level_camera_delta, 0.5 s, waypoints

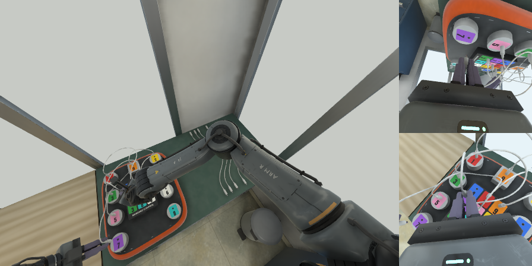R -350 665 133, -67 72 17, 25 0 97, 10. L -373 669 -56, 54 77 34, -53 0 85, 10. Base. Camera 1669, 0 82 57, 100 0 0

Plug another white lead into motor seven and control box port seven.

R500514498500500500490 L500516502500500500490 B500500500
